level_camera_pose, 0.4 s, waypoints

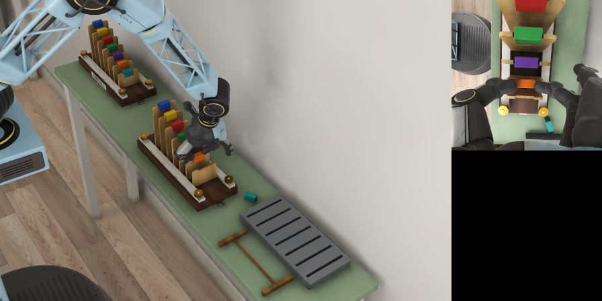R -82 1174 1408, -19 94 28, 82 0 57, 29, tips 0 -29 157, 30 94 176, 0 23 160, -30 95 177. Base. Camera 1284, 0 63 77, 100 0 0
R479794602481594528582500557029t500500500i500500500m500500500r500500500 B500500500

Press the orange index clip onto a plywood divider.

R479793602481594529582499557014t500514493i500494503m500479488r500496502
